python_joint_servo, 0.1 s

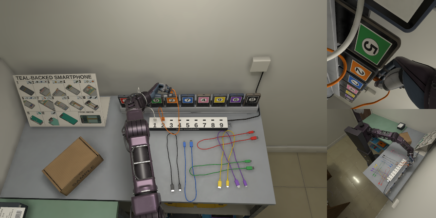R joints -5 102 -78 52 76 -69 46, -76 -757 169, -96 17 -21, -17 -99 0, 4, tips 12 30 106, 20 45 106, 5 47 106, -9 33 55, -18 33 50. Torso joints 668. Base. Camera -31 -13 1240, 0 -52 -85, -99 13 -8
arm.servo_j([-0.088, 1.780, -1.353, 0.901, 1.326, -1.207, 0.799])
arm.gripper.move(0.004)
arm.move_thumb(0.012, 0.030, 0.106)
arm.move_index(0.020, 0.045, 0.106)
arm.move_middle(0.005, 0.047, 0.106)
arm.move_ring(-0.009, 0.033, 0.055)
arm.move_little(-0.018, 0.033, 0.050)
torso.move(0.668)
base.move(0.000, 0.000, 0.000)

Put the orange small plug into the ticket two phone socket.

arm.servo_j([-0.090, 1.780, -1.351, 0.907, 1.317, -1.211, 0.818])
arm.gripper.move(0.000)
arm.move_thumb(0.019, 0.070, 0.078)
arm.move_index(0.015, 0.024, 0.094)
arm.move_middle(0.004, 0.028, 0.093)
arm.move_ring(-0.009, 0.034, 0.053)
arm.move_little(-0.018, 0.033, 0.048)
